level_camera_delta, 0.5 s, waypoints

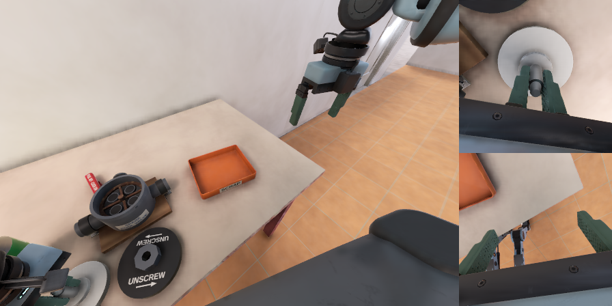R 217 214 340, 0 100 0, 95 0 31, 110. L -332 418 14, 1 100 0, -15 0 -99, 17. Base. Camera 464, 0 72 70, 100 0 0

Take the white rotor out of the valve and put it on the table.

R499501501500500500500 L500502500500500500517 B500499500
